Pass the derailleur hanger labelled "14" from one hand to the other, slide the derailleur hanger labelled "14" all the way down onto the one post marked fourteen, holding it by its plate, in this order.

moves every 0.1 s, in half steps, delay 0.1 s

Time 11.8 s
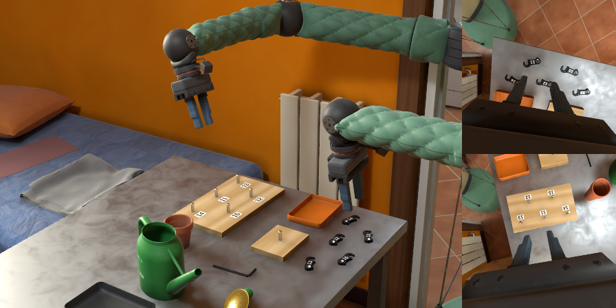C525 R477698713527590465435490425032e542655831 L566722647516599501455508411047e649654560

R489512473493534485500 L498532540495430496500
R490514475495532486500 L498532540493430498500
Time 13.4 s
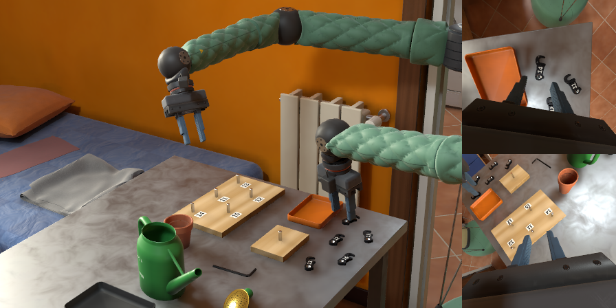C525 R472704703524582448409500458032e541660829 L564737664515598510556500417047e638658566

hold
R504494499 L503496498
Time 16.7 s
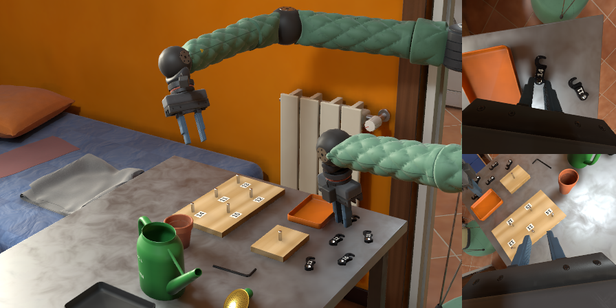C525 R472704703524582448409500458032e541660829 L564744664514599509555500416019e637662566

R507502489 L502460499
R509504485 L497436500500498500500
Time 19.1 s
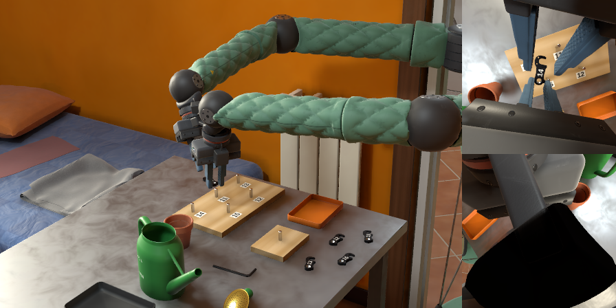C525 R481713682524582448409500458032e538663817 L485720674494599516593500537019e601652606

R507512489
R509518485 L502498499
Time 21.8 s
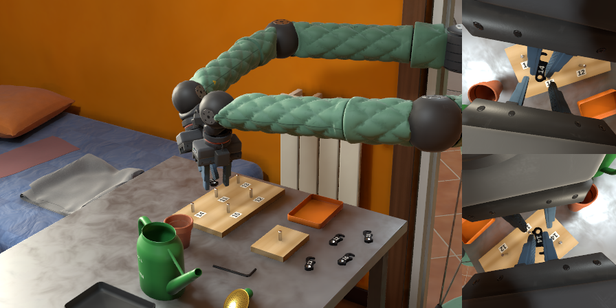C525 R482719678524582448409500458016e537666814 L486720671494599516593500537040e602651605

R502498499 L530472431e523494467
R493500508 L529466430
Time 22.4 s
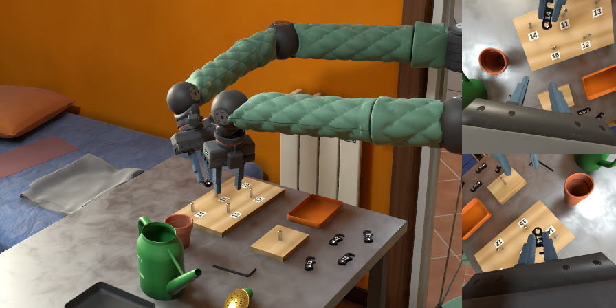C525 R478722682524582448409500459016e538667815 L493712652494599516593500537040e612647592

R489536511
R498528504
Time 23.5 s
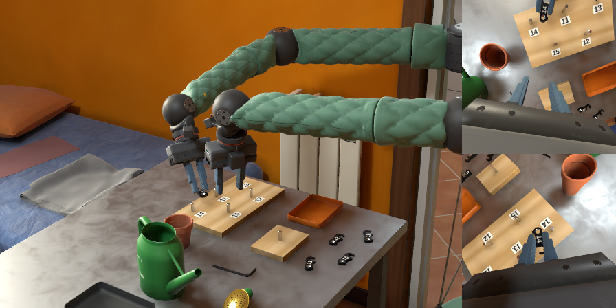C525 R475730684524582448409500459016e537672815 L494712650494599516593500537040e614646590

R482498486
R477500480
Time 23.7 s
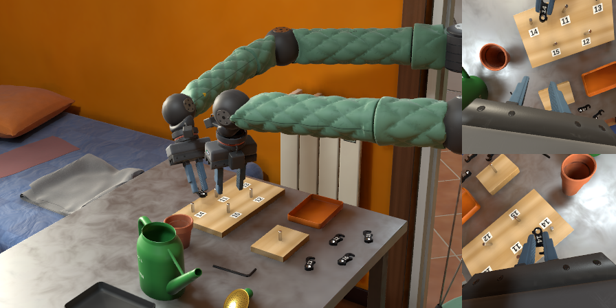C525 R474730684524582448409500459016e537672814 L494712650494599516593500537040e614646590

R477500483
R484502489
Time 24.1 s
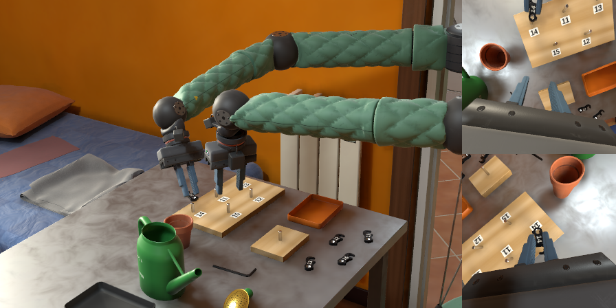C525 R469731681524582448409501458016e536673808 L494712650494599516593500537040e614646590

L503496500
hold
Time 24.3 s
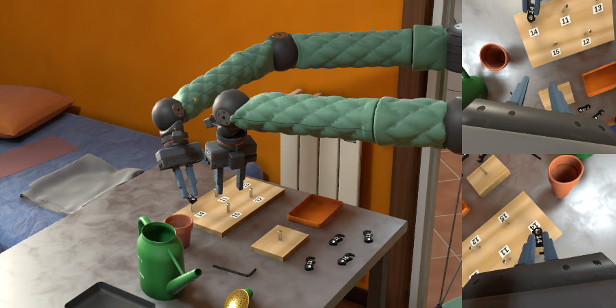C525 R468731681524582448409500459016e536674807 L494712650494599516593500537040e614646590

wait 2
R502500499
R502502499
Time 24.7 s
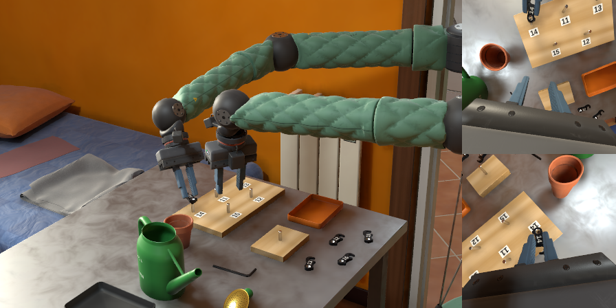C525 R468731680524582448409500459016e536674807 L494712650494599516593500537040e614646590

R504502499
R504500499 L503496498
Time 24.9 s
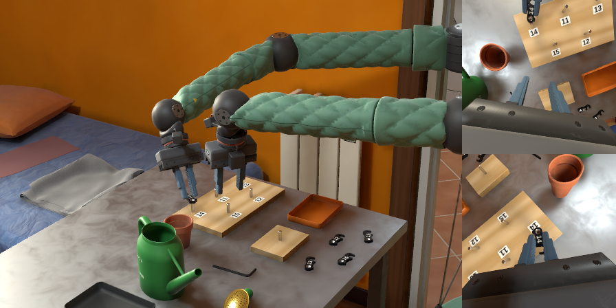C525 R468732680524582448409500459016e536674807 L494712651494599516593500537040e614646590

R503500500
R502500499
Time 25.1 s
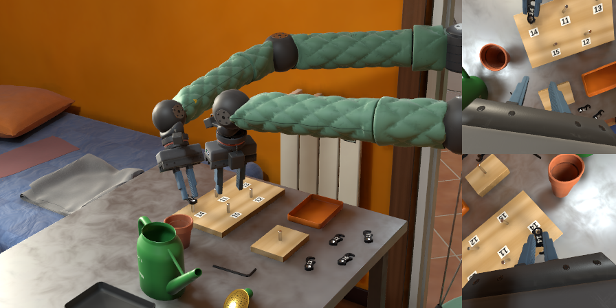C525 R469732680524582448409500459016e536674807 L494712650494599516593500537040e614646590

R502502499
R504502499
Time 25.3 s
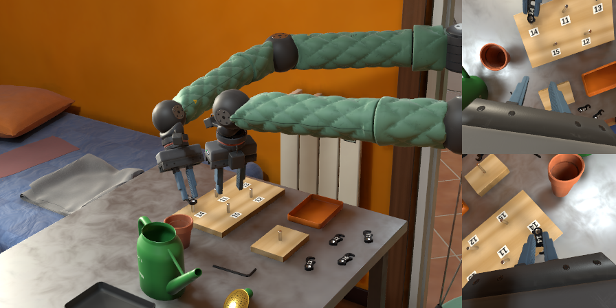C525 R468733680524582448409500459016e536674807 L494712650494599516593500537040e614646590

R504500499
hold
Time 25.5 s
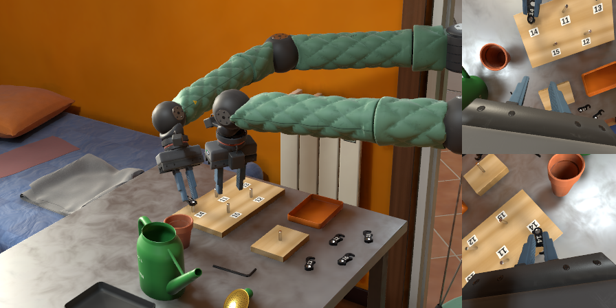C525 R468734680524582448409500459016e536675807 L494712650494599516593500537040e614646590

hold
R503498500
R503502500
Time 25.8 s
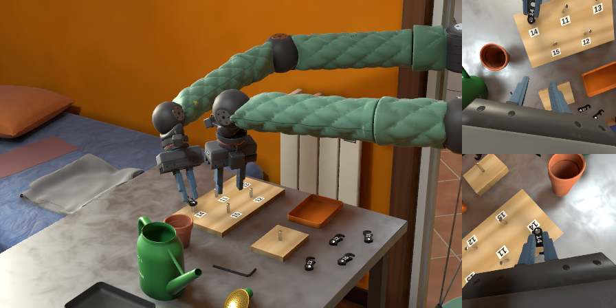C525 R468734680524582448409500459016e536675807 L494712650494599516593500537040e614646590

R503506500
R502508499e499514476
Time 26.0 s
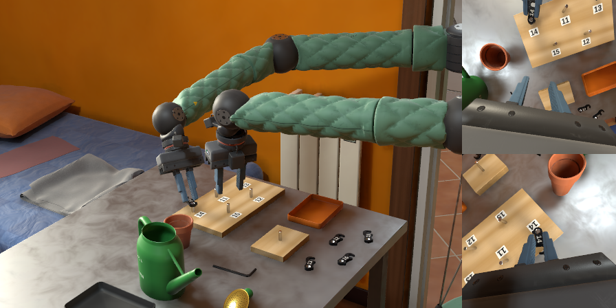C525 R468735680524582448409500459016e536675807 L494712650494599516593500537040e614646590

R502508499e499512473
R503506498e498514474
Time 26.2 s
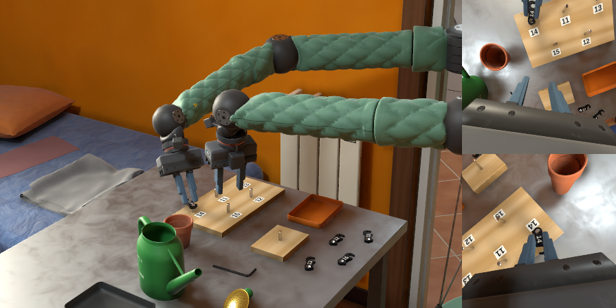C525 R468736680524582448409500459016e536675807 L494712650494599516593500537040e614647590

R504506499
R504510499
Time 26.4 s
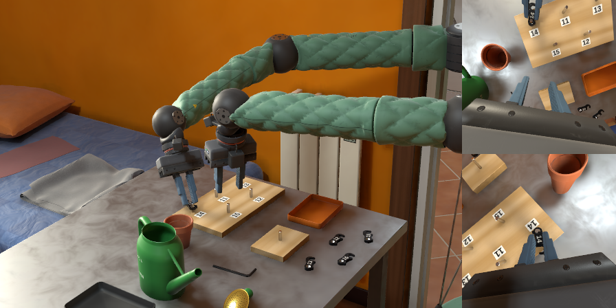C525 R469738680524582448409500459016e536676807 L494712650494599516593500537040e614647590

R502504499
R503508500
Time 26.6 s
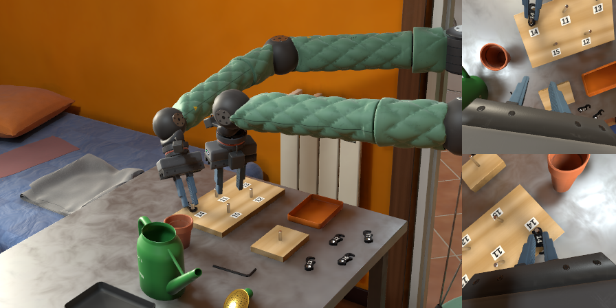C525 R468738680524582448409500459016e536676807 L494711650494599516593500537040e614647590

R503508500
R503510500
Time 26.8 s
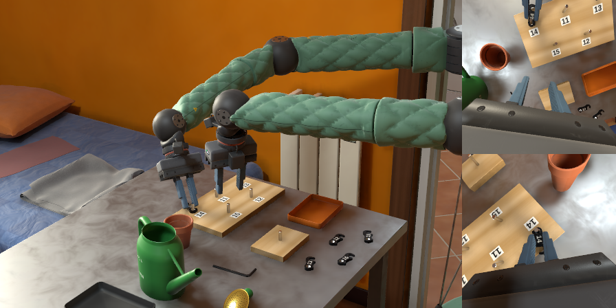C525 R468739680524582448409500459016e536677807 L494711650494599516593500537040e614647590

R503498500
hold
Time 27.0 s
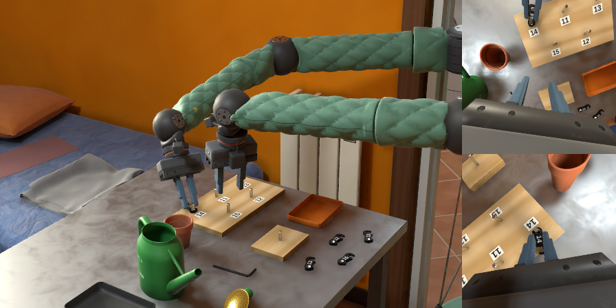C525 R468739680524582448409500459016e536677807 L494711650494599516593500537040e614647590

hold
hold
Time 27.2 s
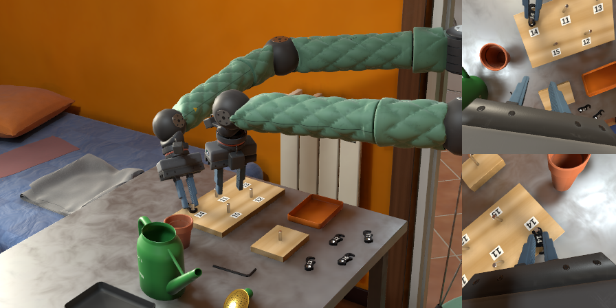C525 R468739680524582448409500458016e536677807 L494712650494599516593500537040e614647590

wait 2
R503498498500500500520
hold
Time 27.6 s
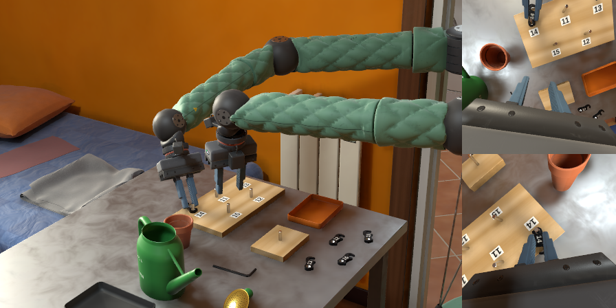C525 R468739680524582448409500458016e536677807 L494712650494599516593500537040e614647590

hold
R503496500
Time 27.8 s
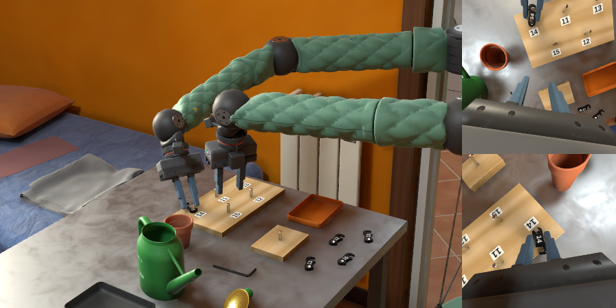C525 R468739680524582448409500458033e536677807 L494712650494599516593500537040e614647590

R503494500 L504496499
hold
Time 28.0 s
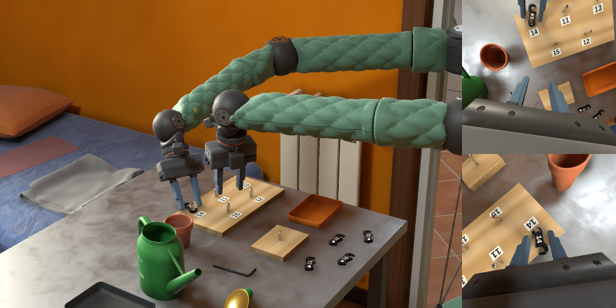C525 R468739680524582448409500458036e536677807 L494712650494599516593500537040e614647590

hold
hold
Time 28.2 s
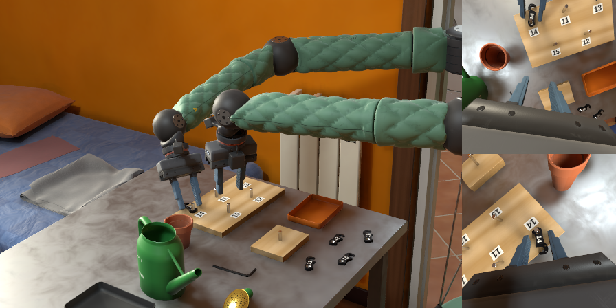C525 R468739680524582448409500458036e536677807 L494712650494599516593500537040e614647590

R501478502e498496478 Le484508512
R499458506
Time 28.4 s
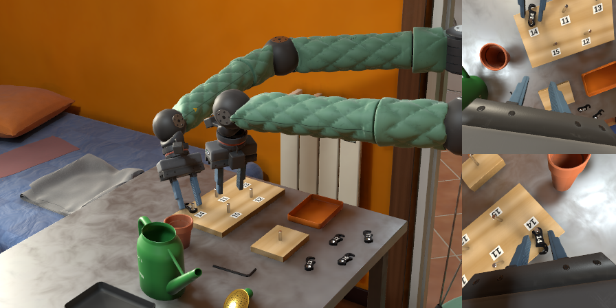C525 R468738680524582448409500458036e536676807 L494712650494599516593500537040e614646590

R497436512
R496430518
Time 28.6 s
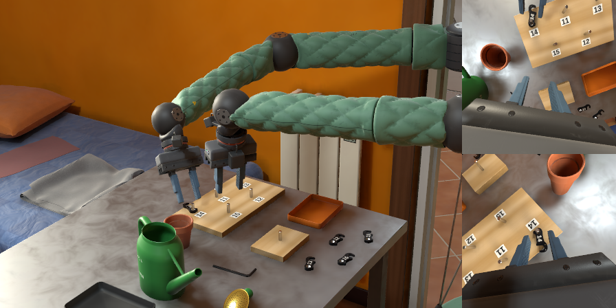C525 R468733681524582448409500458036e536674807 L494711650494599516593500537040e614645590

R493422521
R493428521
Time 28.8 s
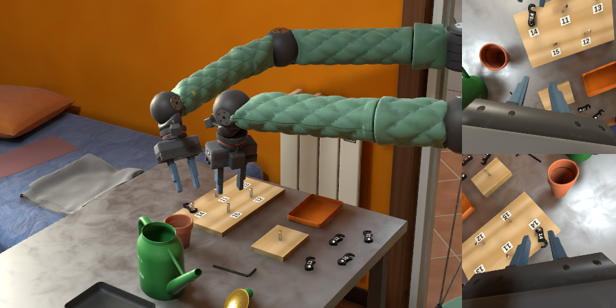C525 R467725683524582448409500459036e536671809 L494712650494599516593500537040e614646590

R495446516
R496458511
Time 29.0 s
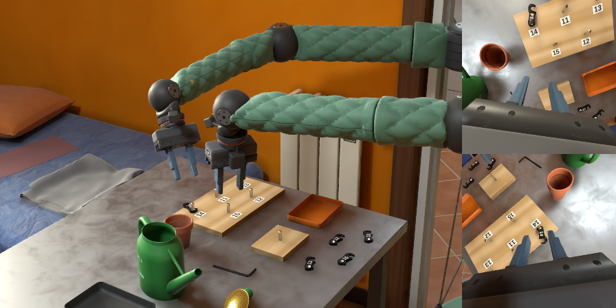C525 R466717686524582448409500459036e537666811 L494712650494599516593500537040e614646590

R499476506
hold
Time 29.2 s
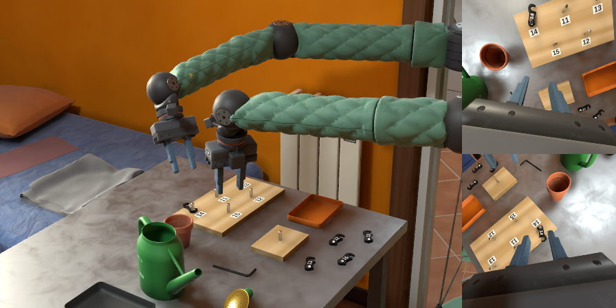C525 R465715687524582448409500459036e537666811 L494712650494599516593500537040e614646590

hold
hold
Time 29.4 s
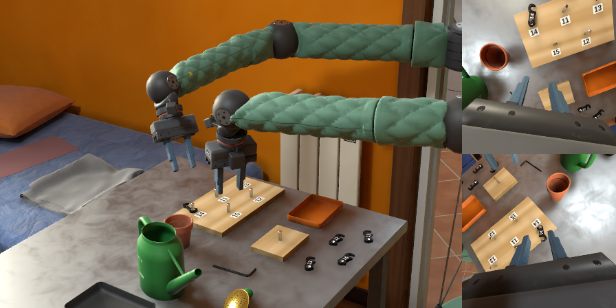C525 R465715687524582448409500459036e537665811 L494712650494599516593500537040e614646590

hold
hold
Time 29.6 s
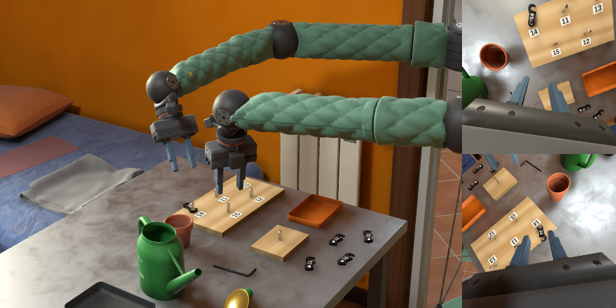C525 R465715687524582448409500458036e537665811 L494712650494599516593500537040e614646590

hold
hold
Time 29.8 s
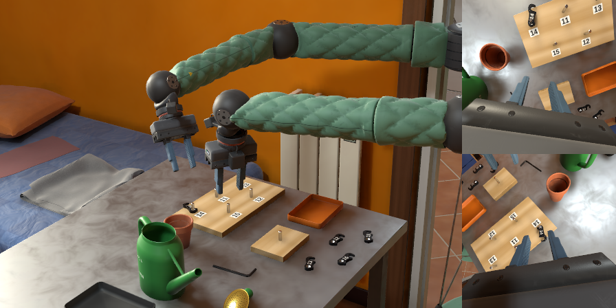C525 R465715687524582448409500458036e537665811 L494712650494599516593500537040e614646590

hold
hold
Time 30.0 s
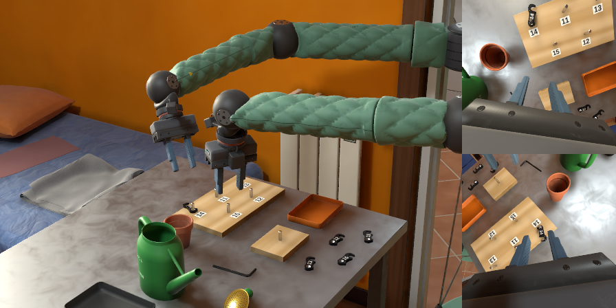C525 R465715687524582448409500458036e537665811 L494712650494599516593500537040e614646590

done
